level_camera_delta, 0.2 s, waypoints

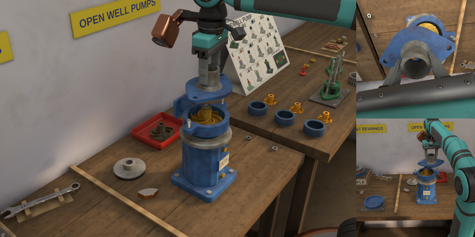R 78 411 879, 0 100 0, -52 0 -85, 54. Camera 1480, 0 53 85, 100 1 0

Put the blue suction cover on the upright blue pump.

R493501466500513500490
